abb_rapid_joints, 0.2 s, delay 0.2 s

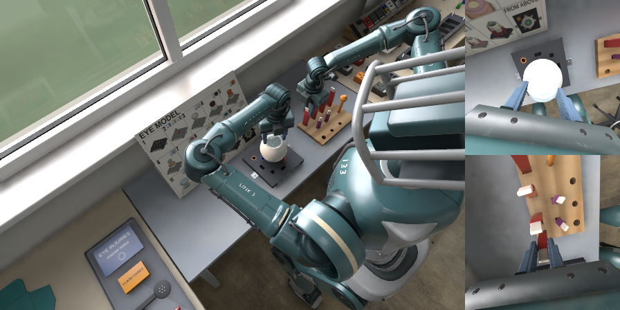R joints 114 45 -126 111 -80 67 148, 427 -212 101, -1 0 -100, -100 0 1, 21. L joints 103 17 -100 103 -79 82 56, 395 8 161, 0 0 -100, -48 -88 0, 56. Torso joints 346. Base. Camera 15 417 970, 45 -27 -85, -63 -77 -9
T_ROB_R: MoveAbsJ [113.9,45.2,-126.5,110.7,-79.6,66.9,147.9], vmax, fine, tool0;
T_ROB_R: g_MoveTo 20.9;
T_ROB_L: MoveAbsJ [103.5,17.0,-99.6,103.1,-78.7,82.0,55.7], vmax, fine, tool0;
T_ROB_L: g_MoveTo 56.1;
Set_torso [345.7];
Set_base [0.0,0.0,0.0];

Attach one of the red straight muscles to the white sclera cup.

T_ROB_R: MoveAbsJ [114.0,45.3,-126.4,110.7,-79.5,67.0,147.8], vmax, fine, tool0;
T_ROB_R: g_MoveTo 9.8;
T_ROB_L: MoveAbsJ [103.8,16.8,-100.7,103.2,-78.6,80.9,55.7], vmax, fine, tool0;
T_ROB_L: g_MoveTo 45.8;
Set_base [0.0,0.1,0.0];
